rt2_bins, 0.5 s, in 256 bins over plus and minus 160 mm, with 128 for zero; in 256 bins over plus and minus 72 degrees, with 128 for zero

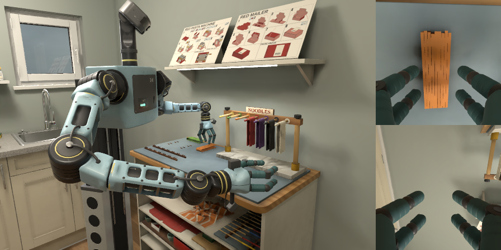R 588 -210 1092, 75 66 0, -66 75 0, 36, tips 18 -26 131, 19 26 131, -19 26 131, -19 -26 131. L 223 605 945, 8 -2 -100, 85 -51 8, 49, tips 19 33 131, 19 -32 131, -19 -32 131, -19 33 131. Base. Camera 584 -904 1368, -30 93 -20, 95 30 -2

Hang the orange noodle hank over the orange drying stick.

0 128 128 128 128 128 128 173 128 128 128 128 128 128 128 128 128 128 128 128 128 129 127 128 130 128 143 128 128 128 128 128 128 128 128 128 128 128 128 128 128 128
